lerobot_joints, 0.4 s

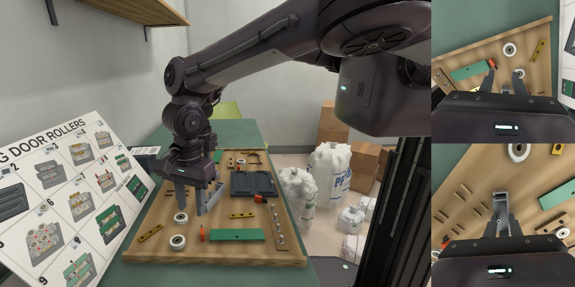R joints 102 9 -126 73 -61 21 10, 560 -72 856, 0 0 -100, -57 -82 0, 26. L joints 106 33 -120 84 -70 16 27, 553 209 903, 0 0 -100, 92 -39 0, 39. Torso joints 708. Base. Camera 459 624 1221, 7 -93 -36, -100 -7 -4
{"right_j1.pos": 102.3, "right_j2.pos": 9.3, "right_j3.pos": -125.8, "right_j4.pos": 73.1, "right_j5.pos": -60.6, "right_j6.pos": 20.7, "right_j7.pos": 10.2, "right_grip.pos": 24, "left_j1.pos": 106.3, "left_j2.pos": 32.8, "left_j3.pos": -119.9, "left_j4.pos": 83.6, "left_j5.pos": -70.3, "left_j6.pos": 15.5, "left_j7.pos": 27.4, "left_grip.pos": 35, "t1.pos": 708.4, "forward.pos": 0.0, "left.pos": 0.0, "turn_left.pos": 0.0}

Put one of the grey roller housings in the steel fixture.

{"right_j1.pos": 106.7, "right_j2.pos": 10.3, "right_j3.pos": -124.4, "right_j4.pos": 76.3, "right_j5.pos": -63.2, "right_j6.pos": 22.8, "right_j7.pos": 7.8, "right_grip.pos": 0, "left_j1.pos": 106.3, "left_j2.pos": 32.8, "left_j3.pos": -119.9, "left_j4.pos": 83.8, "left_j5.pos": -70.3, "left_j6.pos": 15.5, "left_j7.pos": 27.4, "left_grip.pos": 35, "t1.pos": 708.4, "forward.pos": 0.0, "left.pos": 0.0, "turn_left.pos": 0.0}
